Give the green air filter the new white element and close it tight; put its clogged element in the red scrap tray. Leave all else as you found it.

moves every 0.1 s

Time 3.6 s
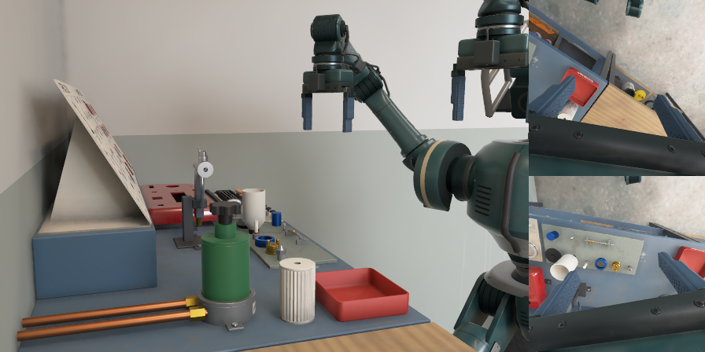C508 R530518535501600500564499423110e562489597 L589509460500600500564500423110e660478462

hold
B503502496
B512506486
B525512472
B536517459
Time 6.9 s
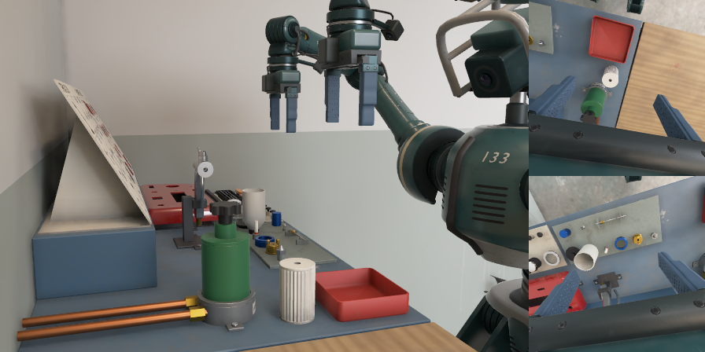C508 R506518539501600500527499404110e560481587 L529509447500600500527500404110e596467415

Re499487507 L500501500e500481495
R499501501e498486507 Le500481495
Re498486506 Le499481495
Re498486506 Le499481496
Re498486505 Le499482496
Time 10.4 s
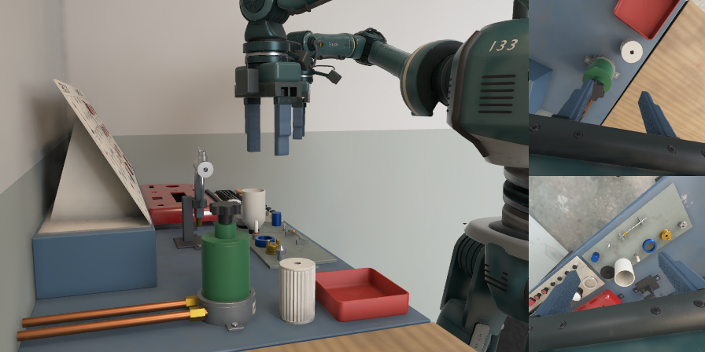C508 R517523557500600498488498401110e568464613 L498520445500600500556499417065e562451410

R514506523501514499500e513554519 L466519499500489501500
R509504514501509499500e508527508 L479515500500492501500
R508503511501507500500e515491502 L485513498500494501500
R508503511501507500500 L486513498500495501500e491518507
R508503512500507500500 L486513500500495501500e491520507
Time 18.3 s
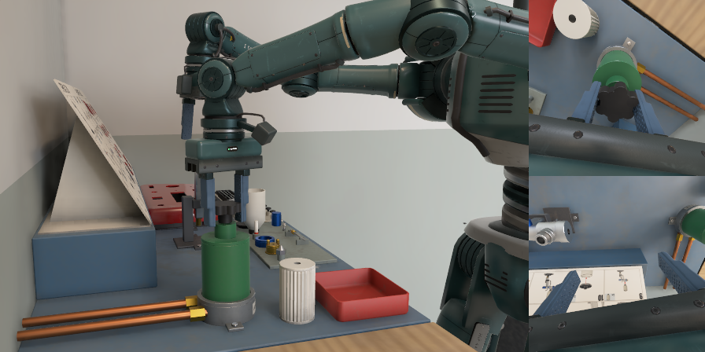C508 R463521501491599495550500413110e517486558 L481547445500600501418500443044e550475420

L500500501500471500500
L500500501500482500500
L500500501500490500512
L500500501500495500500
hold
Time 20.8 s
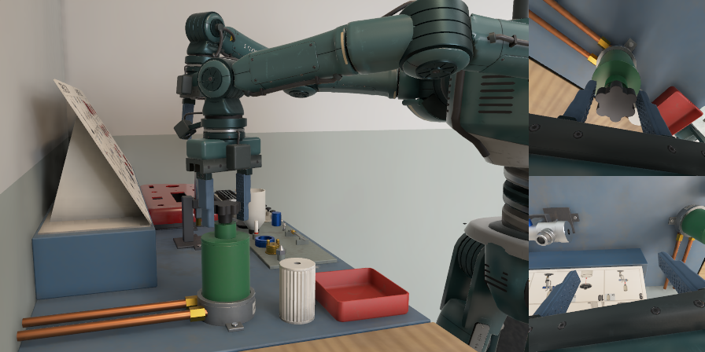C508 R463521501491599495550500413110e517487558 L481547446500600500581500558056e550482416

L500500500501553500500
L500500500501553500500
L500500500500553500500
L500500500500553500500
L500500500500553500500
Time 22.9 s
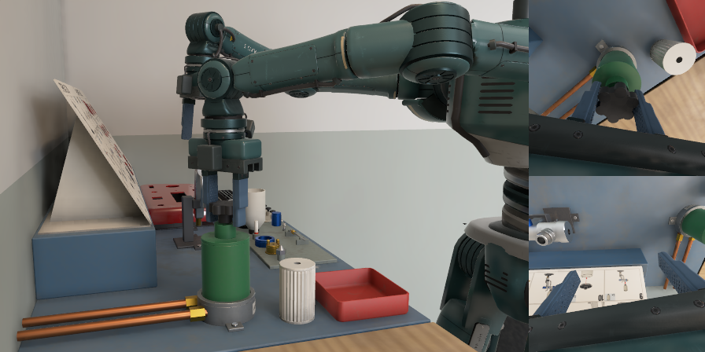C508 R463521501491599495550500413110e517487558 L481547446500600501587500451044e550483415

L500500500500445500500
L500500500500445500500
L501500499500445500500
L501500499500445500500
L501500499500446500500
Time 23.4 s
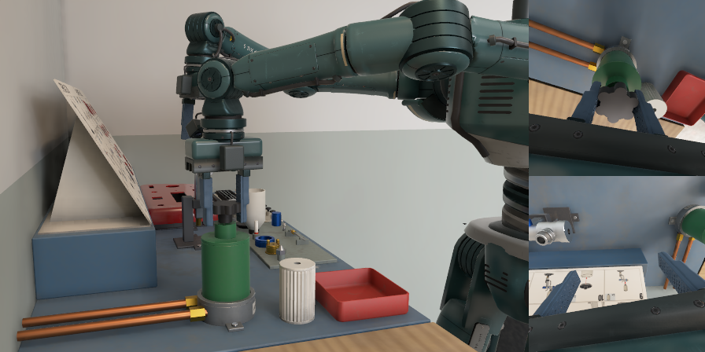C508 R463521501491599495550500413110e517487558 L481547446500600501586500551044e550482415

L501500500500446500500
L501500500500445500500
L501500500500445500500
L502500500500445500500e500492502
L502500500500445500500
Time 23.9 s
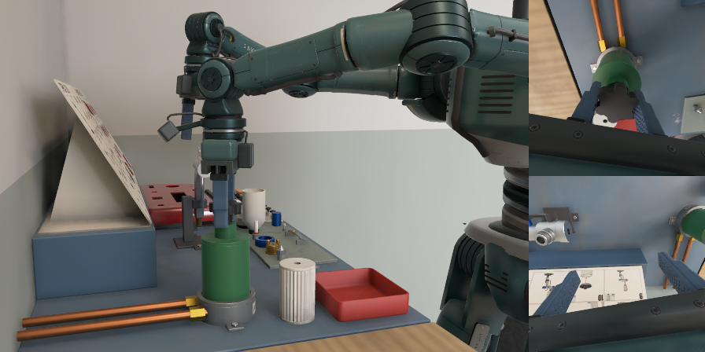C508 R463521501491599495550500413110e517487558 L481547446499600501510499600044e550480416

L502500500500446500500
L502499500500446500500
L502499501500445500500
L502499501500445500500
L502499501500446500500
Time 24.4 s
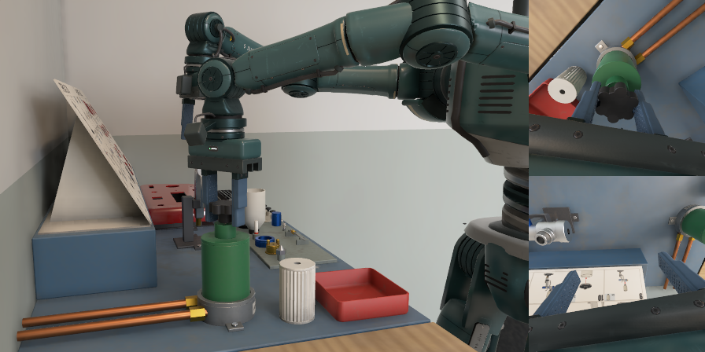C508 R463521501491599495550500413110e517487558 L481547445499600500414499550044e550478417

L501499501500446500500
L501499501500445500500
L501499501501445500500
L501499501501446500500
L501499501500448500500
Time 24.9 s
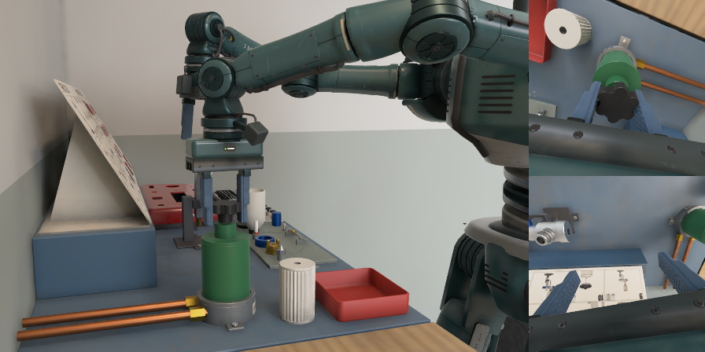C508 R463521501491599495550500413110e517487558 L481547445500600500408500460044e550476419

L500499501500458500500
L500499501501470500500
L500499501501482500500e500495503
L500499501500490500512
hold
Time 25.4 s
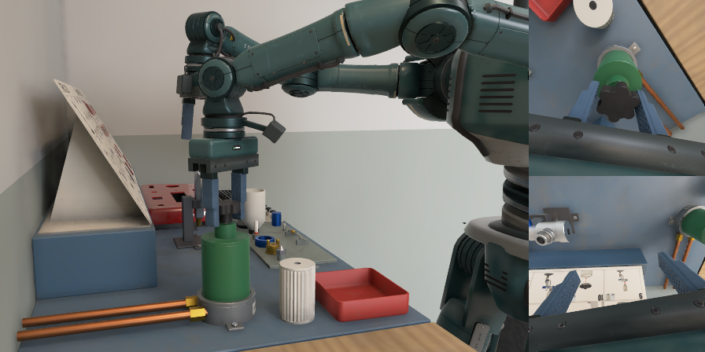C508 R463521501491599495550500413110e517486558 L481547446500600500440500420054e550474421

hold
L500500499501500500500
L500500499501503500500
L500501500500522500500
L500501500500543500500
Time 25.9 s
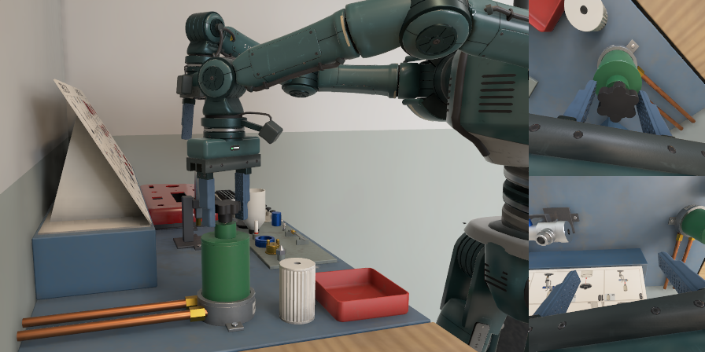C508 R463521501491599495550500413110e517486558 L481547446500600501423500436056e550474420

L500500500500551500500
L500500500500552500500
L500500500500553500500
L500500500500553501500
L500500500500553501500
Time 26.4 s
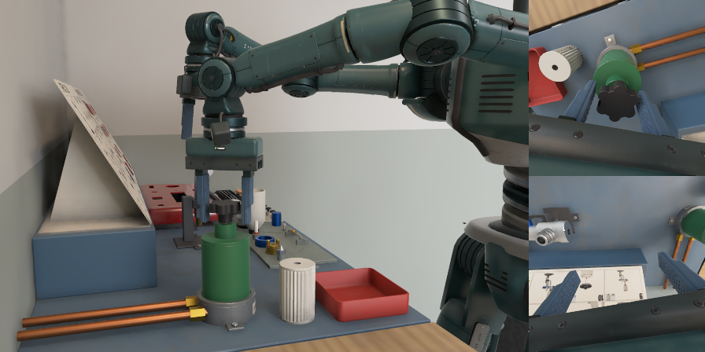C508 R463521501491599495550500413110e517486558 L481547446499600501405499530056e550477418

L500501500500553500500
L500501500500553500500
L500500500500552500500
L500500500500552500500
L500500500500553500500
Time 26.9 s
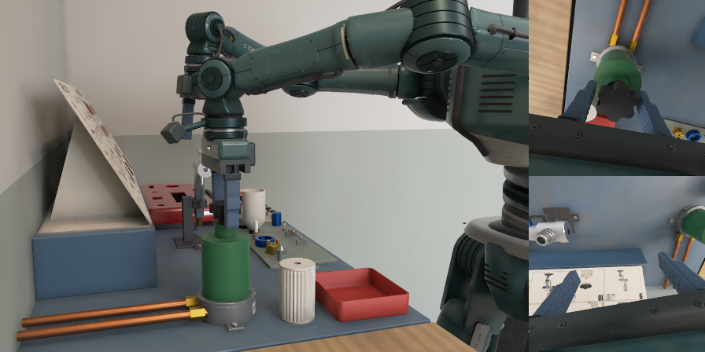C508 R463521501491599495550500413110e517486558 L481547446500600501474499597056e550480417

L500500500500553500500
L500500500500553500500
L500500500500553500500
L500500500500553500500
L500500499500552501500
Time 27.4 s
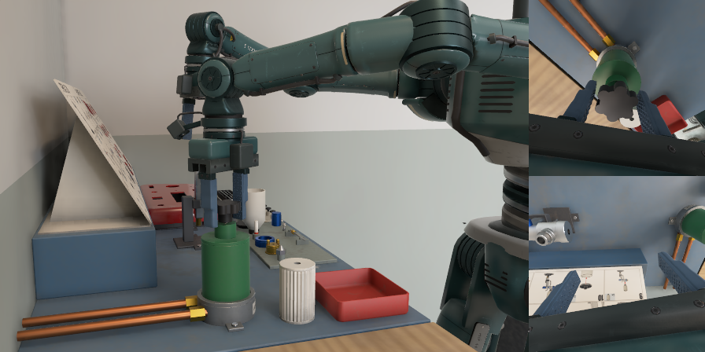C508 R463521501491599495550500413110e517486558 L481547446500600500568500573056e550482416

L500500500501552500500
L500500500500553500500e500499501
L500500501500553500500
L500500501500553500500
L500500500500553500500
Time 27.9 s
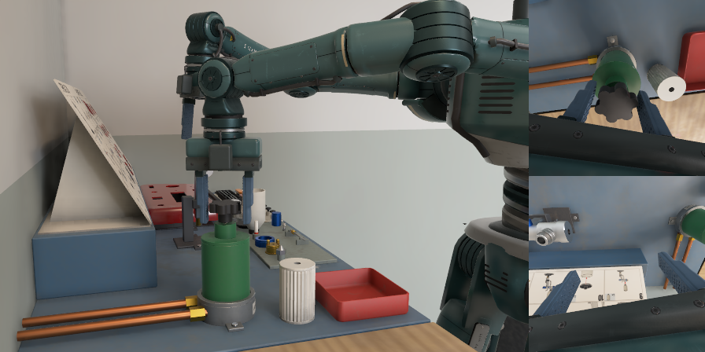C508 R463521501491599495550500413110e517487558 L481547446500600501600500492056e550483415

L500500499500553500500
L500500500500553500500
L500501500500553500500
L500500500500549500500
L500500500500530500500
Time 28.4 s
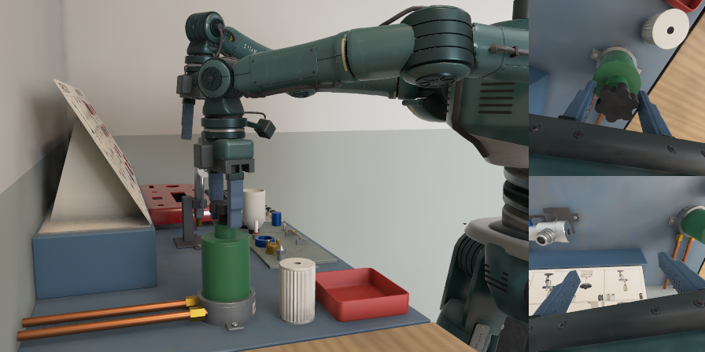C508 R463521501491599495550500413110e517487558 L481547446500600501543501410056e550485415

L500500500500510500500
hold
L500500500500500500481
hold
hold
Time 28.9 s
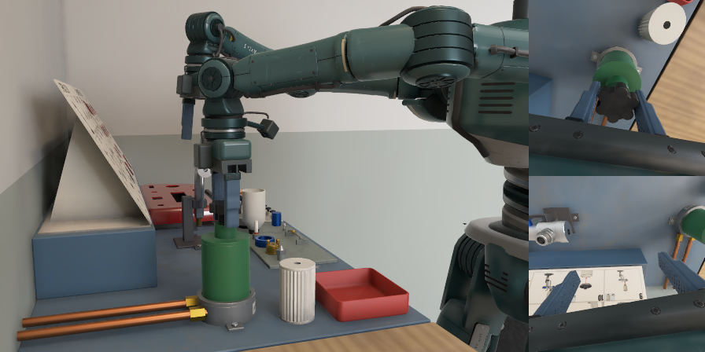C508 R463521501491599495550500413110e517487558 L481547446500600501539501408045e550485415

hold
hold
hold
hold
L500500500500500500490
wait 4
L500500500500477500500
L500500500500454500500
L500500500500446500500
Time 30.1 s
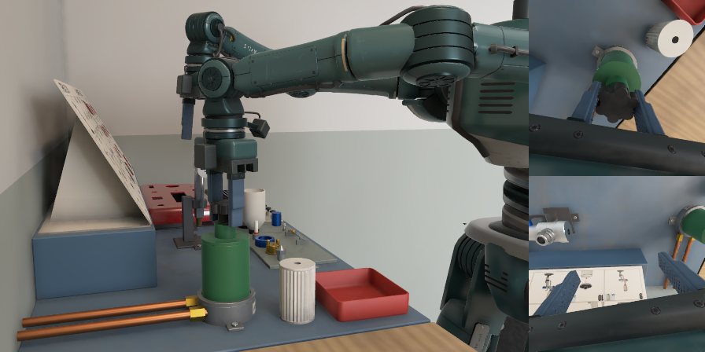C508 R463521501491599495550500413110e517487558 L481547446500600501568501427044e550484415

L500500500500445500500
L500500500500445500500e500494502
L501500500500445500500
L501500500500445500500
L501500500500446499500
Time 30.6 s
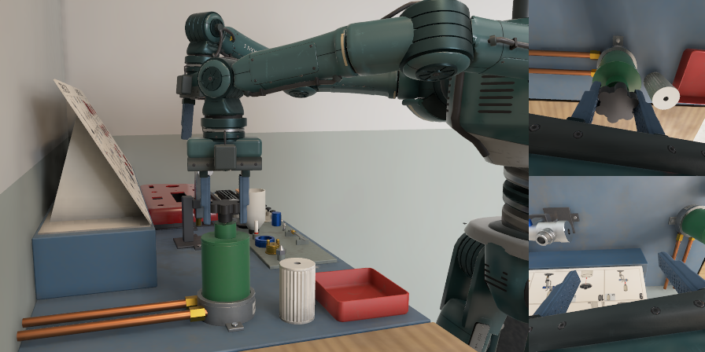C508 R463521501491599495550500413110e517486558 L481547446499600501598500522044e550482415

L501500500500446499500
L501500500500445500500
L501500500500445500500
L502499500500445500500
L502499500500445500500
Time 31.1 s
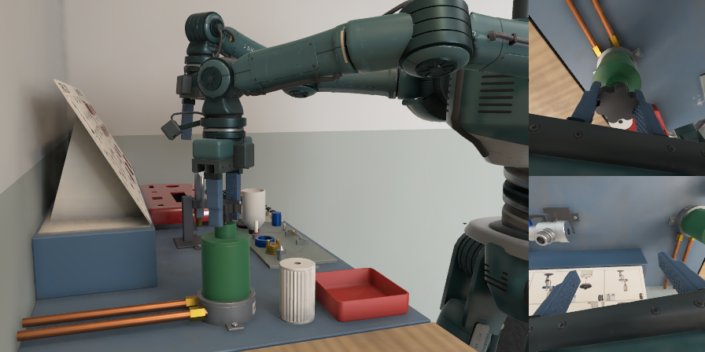C508 R463521501491599495550500413110e517486558 L481547446499600500530500595044e550481416

L502499500501445500500e500493501
L502499500500446500500
L502499501500446500500
L502499501501445500500
L502499501501445500500
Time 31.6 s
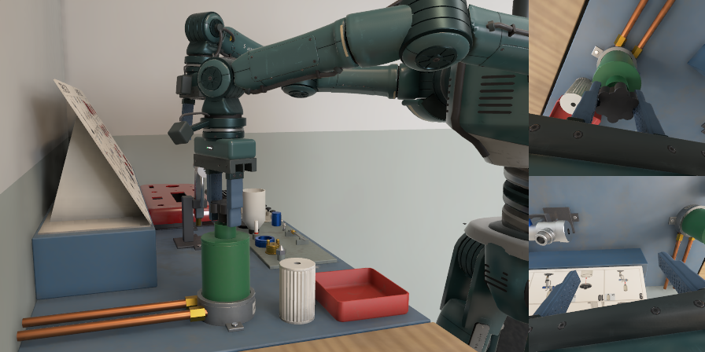C508 R463521501491599495550500413110e517487558 L481547445500600500433500574044e550479417

L501499501500446500500
L501499501500446500500
L501499501500445500500
L501499501500445500500
L501499501500445500500
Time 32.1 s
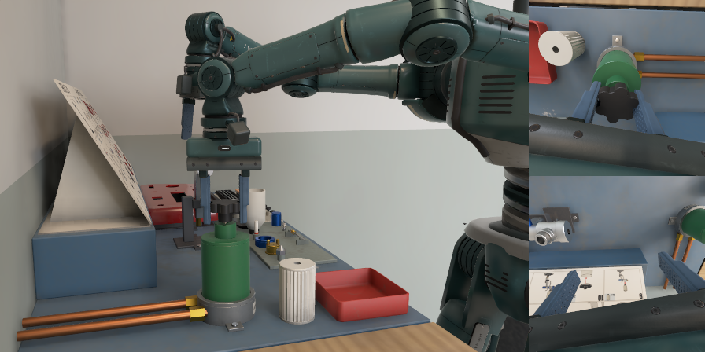C508 R463521501491599495550500413110e517487558 L481547445500600500402500480044e550477418

L501499501500448500500
L500499501500458500500e501493505
L500499501500470500500
L500499501500482500500
L500499501500490500512
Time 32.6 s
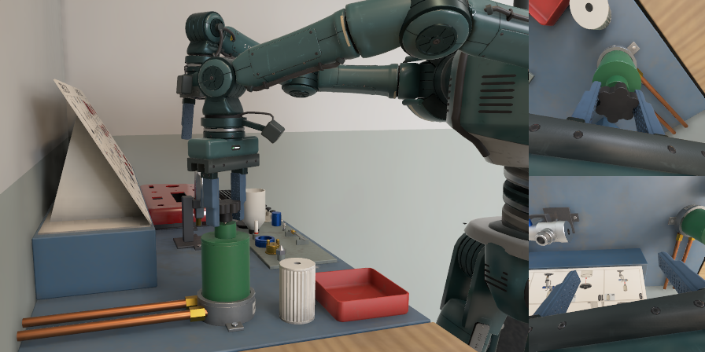C508 R463521501491599495550500413110e517486558 L481547445500600501436500423044e550474420

hold
hold
hold
L500500499500504500500
L500500499500522500500
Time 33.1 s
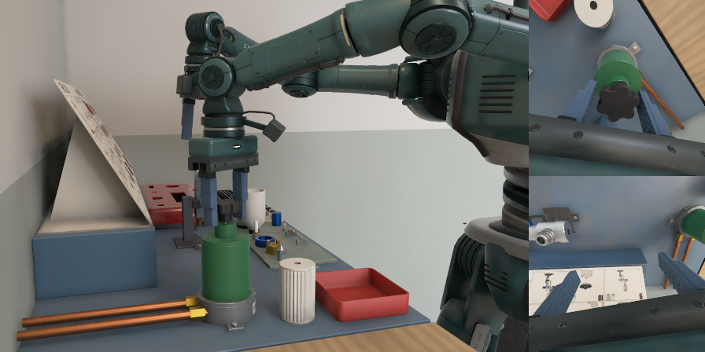C508 R463521501491599495550500413110e517486558 L481547446500600501438500421056e550474420

L500501500500542500500
L500501500500551500500
L500500500500553500500
L500500500500553500500
L500500500500553500500
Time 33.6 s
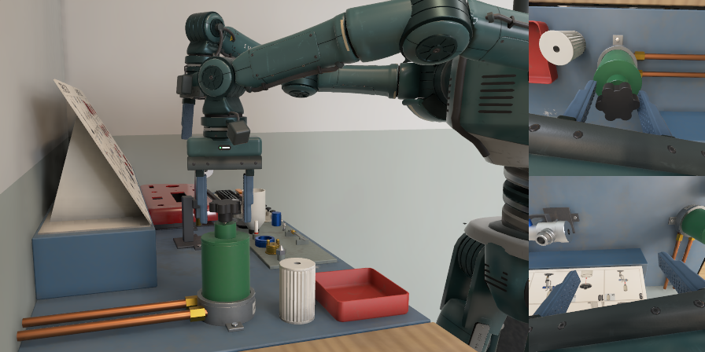C508 R463521501491599495550500413110e517486558 L481547446500600500400500501056e550477418

L500500500500552500500
L500500500500552500500
L500501500500553500500
L500500500500553500500
L500500500501553500500
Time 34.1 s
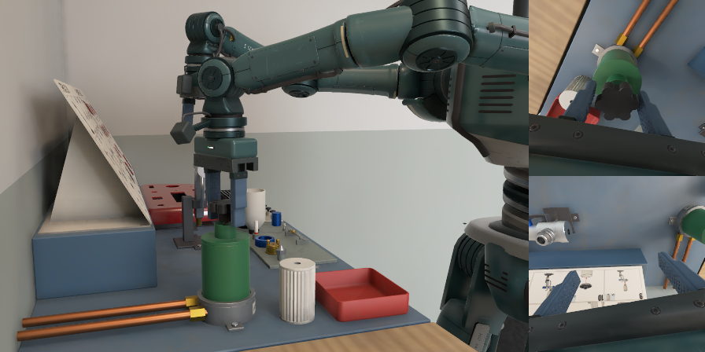C508 R463521501491599495550500413110e517486558 L481547446500600500439500579056e550479417

L500500500501553500500
L500500500500553501500
L500500500500552501500
L500500500500552500500
L500500500500553500500
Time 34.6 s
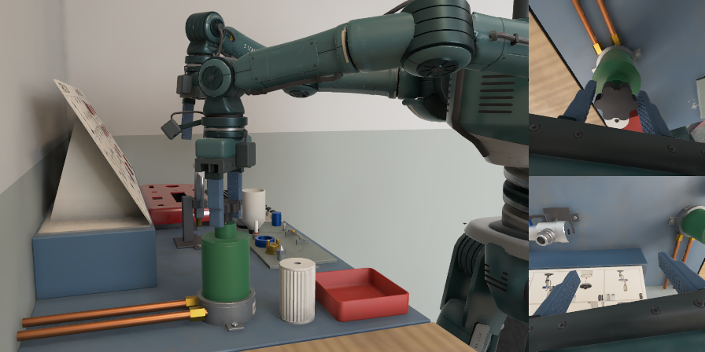C508 R463521501491599495550500413110e517486558 L481546446500600501543499590056e550481415

L500501500500553500500e500499501
L500501500500553500500
L500499501500553500500
L500500500500552500500
L500500500500553500500
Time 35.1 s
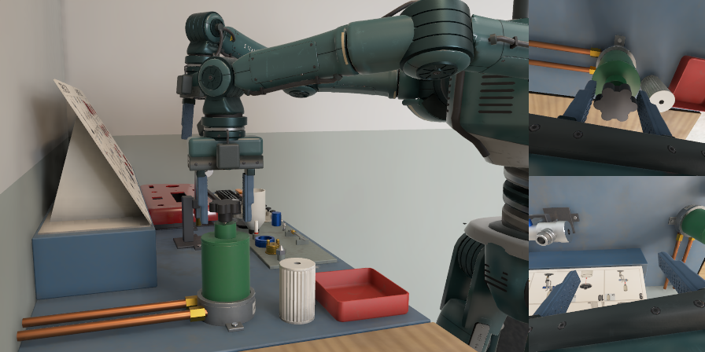C508 R463521501491599495550500413110e517486558 L481547446500600501599500512056e550482415

L500500499500553500500
L500500500500553500500
L500500500500553500500
L500500500500553500500
L500501500500549500500
